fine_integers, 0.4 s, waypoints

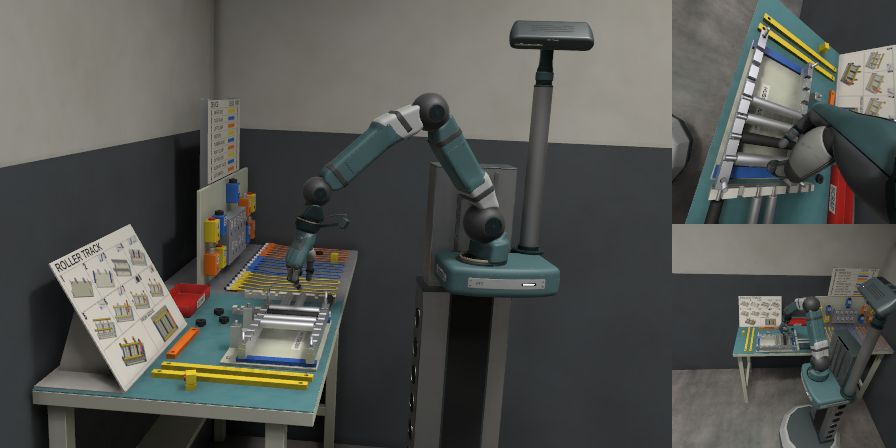R 144 -487 136, -44 15 -89, 66 -61 -43, 13, tips 15 27 124, 15 67 125, 7 44 74. Base. Camera 1882 -541 628, -98 7 -19, 7 100 4
14428,-48663,13595,-25073,-11665,4913,1306,1514,2697,12432,1525,6651,12523,662,4356,7424,0,0,0

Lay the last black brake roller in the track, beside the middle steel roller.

6397,-45176,13628,-28662,-5690,3328,1370,1528,2682,12435,1514,6632,12517,655,4383,7364,3,0,1
